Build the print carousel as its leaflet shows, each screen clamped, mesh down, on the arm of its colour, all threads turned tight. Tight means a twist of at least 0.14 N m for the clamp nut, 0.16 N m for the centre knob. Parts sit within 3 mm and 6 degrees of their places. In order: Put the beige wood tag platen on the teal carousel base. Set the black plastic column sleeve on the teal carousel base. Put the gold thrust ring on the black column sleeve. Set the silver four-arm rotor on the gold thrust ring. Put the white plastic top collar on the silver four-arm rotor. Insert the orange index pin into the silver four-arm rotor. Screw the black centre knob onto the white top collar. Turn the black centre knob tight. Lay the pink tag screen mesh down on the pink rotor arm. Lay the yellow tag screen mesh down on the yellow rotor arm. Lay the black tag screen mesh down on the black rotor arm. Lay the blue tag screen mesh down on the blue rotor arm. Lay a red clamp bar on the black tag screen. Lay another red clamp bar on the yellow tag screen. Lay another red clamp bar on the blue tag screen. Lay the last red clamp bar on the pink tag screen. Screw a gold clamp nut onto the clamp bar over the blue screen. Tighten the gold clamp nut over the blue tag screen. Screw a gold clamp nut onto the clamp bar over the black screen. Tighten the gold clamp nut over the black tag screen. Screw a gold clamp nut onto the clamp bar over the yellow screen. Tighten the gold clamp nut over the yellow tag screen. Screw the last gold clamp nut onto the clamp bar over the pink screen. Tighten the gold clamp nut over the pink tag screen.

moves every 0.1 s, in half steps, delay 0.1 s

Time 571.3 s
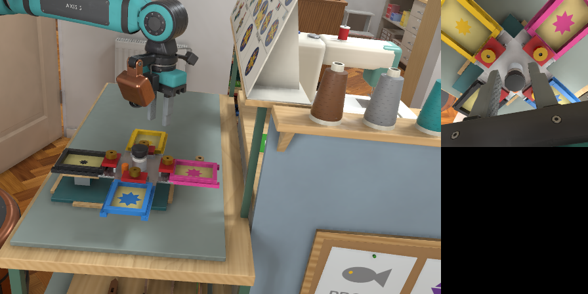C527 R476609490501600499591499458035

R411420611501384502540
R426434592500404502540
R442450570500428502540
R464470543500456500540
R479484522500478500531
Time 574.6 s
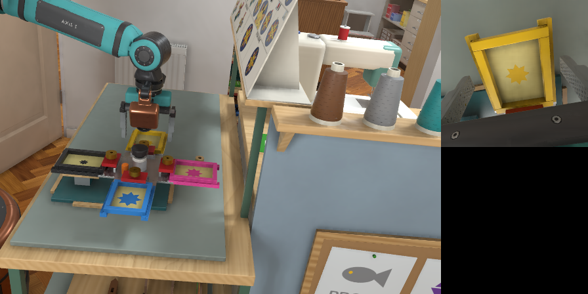C527 R470638512500600499600500502109

R498512502
hold
hold
R498498502500502500484
hold
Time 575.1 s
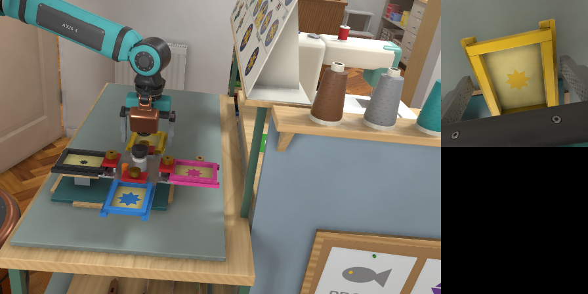C527 R470640512500600499600500502104

hold
hold
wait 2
R498496502500500500514
hold
hold
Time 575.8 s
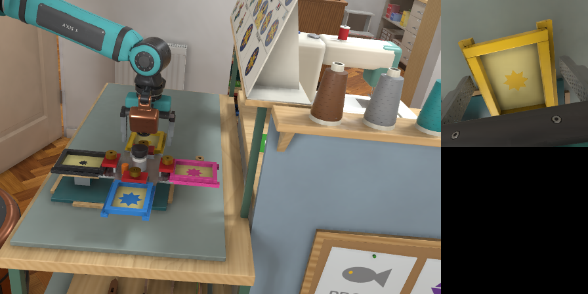C527 R470640512500600499600500502110

R498498500
hold
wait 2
R498474502
R498446502
R498404502
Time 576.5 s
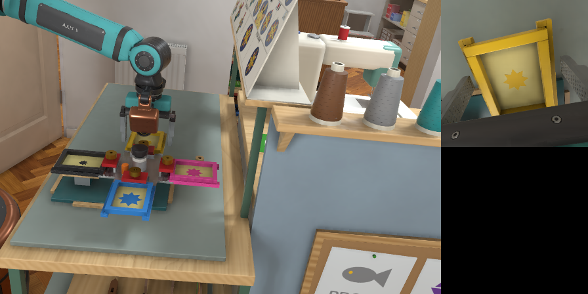C527 R470638512500600499600500502110

R496370502
R496348502
R496338502
R496342502
R498354502
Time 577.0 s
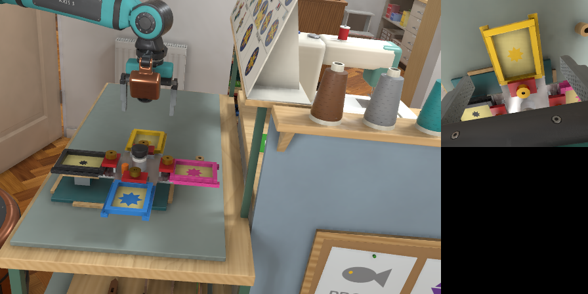C527 R470612512500600499600500502110

R498380502
R496410502
R496444502
hold
hold
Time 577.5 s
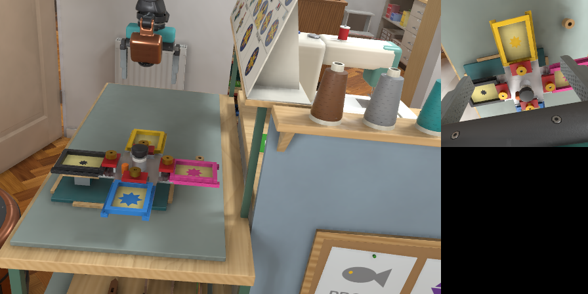C527 R470595512500600499600500502110

hold
hold
hold
hold
hold
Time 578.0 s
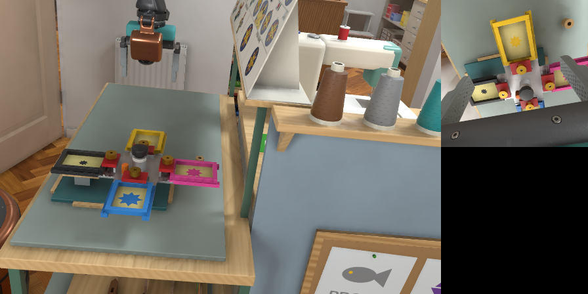C527 R470595512500600499600500502110

hold
hold
hold
hold
hold
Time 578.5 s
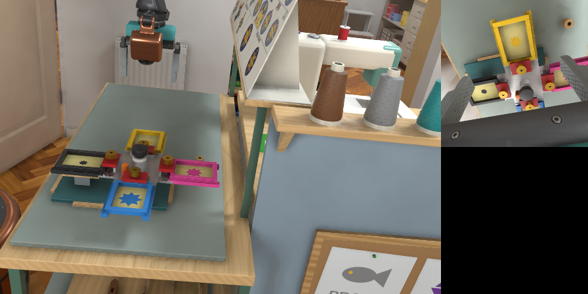C527 R470595512500600499600500502110

done
